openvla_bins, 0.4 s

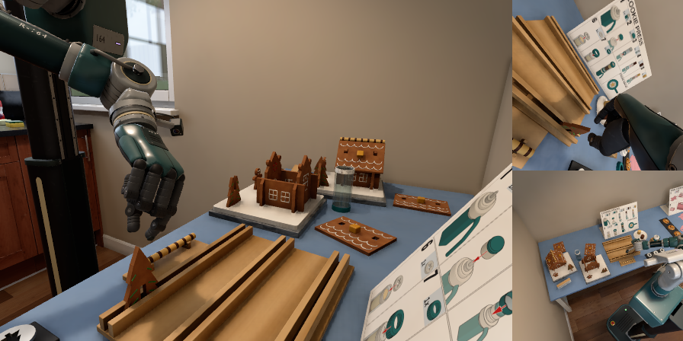R -155 77 389, -24 96 -11, 85 15 -51, 10, tips 15 29 124, 15 64 125, 6 44 75, -10 40 66, -21 39 60. Base. Camera 308, 2 -97 -25

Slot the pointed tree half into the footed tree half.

125 141 127 128 128 128 27 128 128 128 128 128 128 128 128 128 128 128 128 128 128 128 128 128 128
